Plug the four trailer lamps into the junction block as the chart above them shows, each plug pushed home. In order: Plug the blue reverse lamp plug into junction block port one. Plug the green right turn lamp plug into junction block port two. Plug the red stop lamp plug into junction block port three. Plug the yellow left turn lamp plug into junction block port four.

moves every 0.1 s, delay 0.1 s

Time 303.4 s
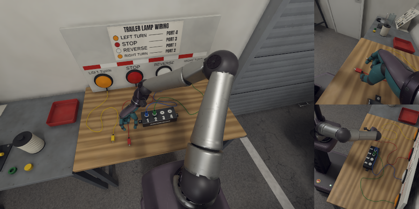C552 R457664337509587451402500480025t515519624i515575625m506543574r490540566l479539559e540568337

R488530504483499496500
R492530503488499497500
R496526502
R498518501
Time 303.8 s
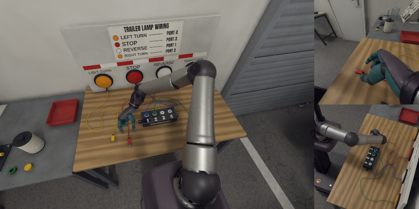C552 R453674337514577437402500479025t515519624i515575625m506543574r490540566l479539559e534582346

hold
R500503500
hold
hold
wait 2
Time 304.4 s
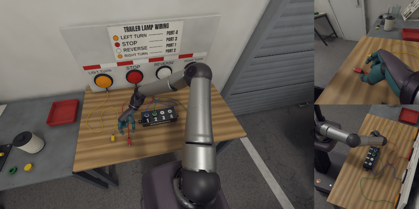C552 R453677338514577438402500479025t515519624i515575625m506543574r490540566l479539559e533584347

hold
R502499499
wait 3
R501502493500501500500
R502505487
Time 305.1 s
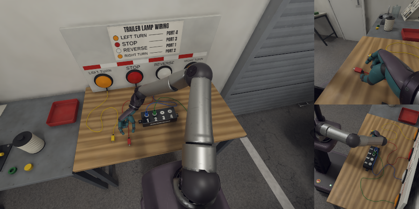C552 R453677337513577438402500479025t515519624i515575625m506543574r490540566l479539559e533584346

R503512482499502500500
R503517482499502500500t500505500i500495500
R502520486
R501519492t500501500i500499500
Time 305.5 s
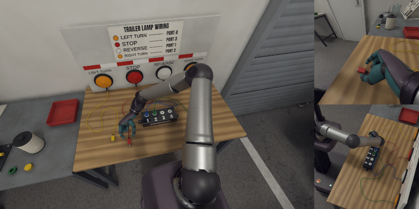C552 R454682332512576436402500481020t515523624i515571625m506543574r490540566l479539559e534586347

R501515496t500506499i500493499r500500499
R501511498t500501500i500499500r500500499
Rt501508499i501491498m500500499l500500499
Rt500498501i500501500m500500501l500500501
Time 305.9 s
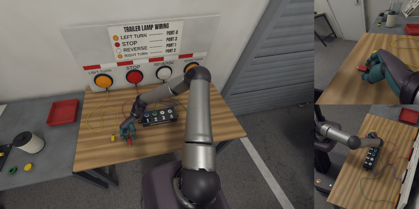C552 R454686331512576436402500481014t515526624i516567625m506543574r490540566l479539559e534589348

R501500500t500498501r500500501
Rt499502501i499499501l500500501
Rt500504500i499498500
Rt500506500i500496500
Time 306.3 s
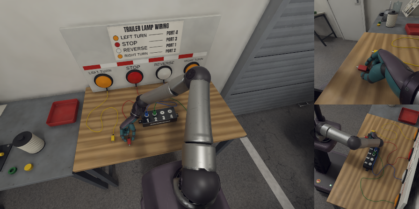C552 R454687331512576436402500481012t515528625i515566625m506543575r490540566l479539560e534589348

Rt500505500i500496500
Rt500504500
Rt500505500i500496500
Rt500501500i500499500
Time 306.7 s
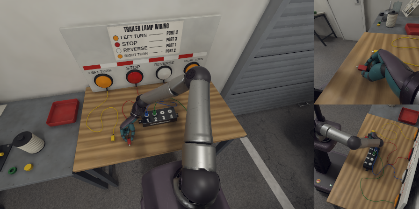C552 R454687331512576436402500481006t515532625i515563626m506543575r490540566l479539560e534589348

Rt501510497i502491497m500501498r500500498l500500498
Rt502519493i503482493m500500497r500500497l501500497
Rt502525490i504476490m500500497
Rm500500497r500500497l501501497
Ri504476490m500500497r500500497
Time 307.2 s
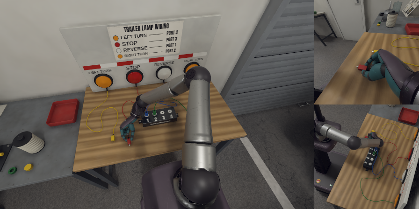C552 R454687331512576436402500481003t515535624i515561625m507543572r490540564l479539557e534589348

Rt503524490m500500497r500500497l500500498
Rm500500497r500500497l500500498
Rt507522491i492478490m500500497r500500497l500500498
Rt511519492i490479490m500500497l500501498
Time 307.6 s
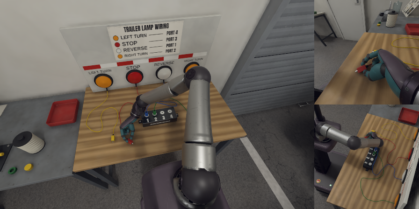C552 R454686331512576436402500481000t509540622i531556624m507544568r490540560l479540554e534589348

Rt514518493i492477489m500500497r500501498l500501498
Rt515519492i500475489m500500497l500501498
Rt511524490i505477490r500501498
Rt504525490m500501498r499501499l500501499
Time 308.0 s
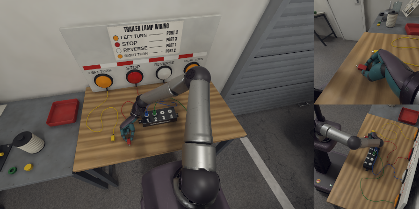C552 R454687331512576436402500481003t520534624i515561625m507544564r491541558l478541552e534589348

Rt499524490i502477490r499501499l500501499
Rt502524490i492474487r499501499
Rt508522491i490475487r500502499
Rt513521491i495474487
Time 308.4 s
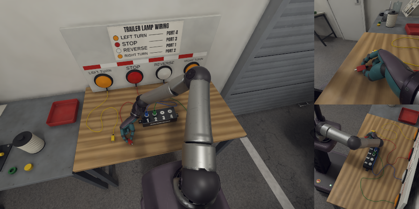C552 R454687331512576436402500481002t512536623i522561626m507545563r490542556l478542551e534589348

Rt513524490i501476489
Rt507525490i502478491
hold
Rt496523491
